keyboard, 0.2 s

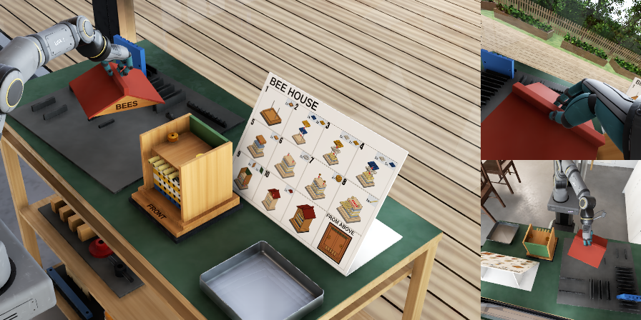R -305 907 1560, -18 93 33, 89 1 46, 8, tips 14 28 104, 18 48 106, 2 48 105. Base. Camera 1131, 0 60 80, 100 -1 0

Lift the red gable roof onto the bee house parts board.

> a27 f36 w34 q6 x8
